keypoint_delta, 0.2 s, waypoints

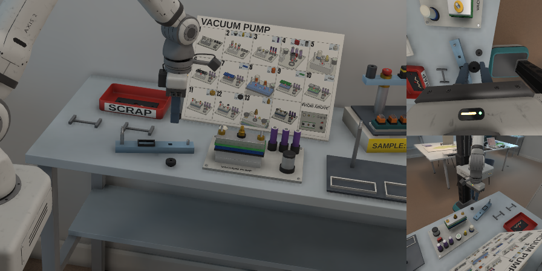R -15 730 1496, 0 100 0, -2 0 -100, 26. Base. Camera 863, 3 46 89, 100 -7 0

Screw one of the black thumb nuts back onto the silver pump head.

R556500508497500491504500511
